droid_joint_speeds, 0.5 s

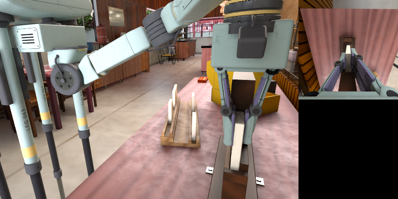R joints -12 114 86 68 -111 -102 -147, 763 -246 983, 0 0 -100, -100 3 0, 11. Torso joints 577. Base. Camera 745 -537 1116, -37 88 -30, 93 38 -4

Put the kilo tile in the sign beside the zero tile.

[-0.02, -0.03, 0.00, 0.05, 0.02, 0.03, -0.02, 1.00, 0.000, 0.000, 0.000, 0.000]
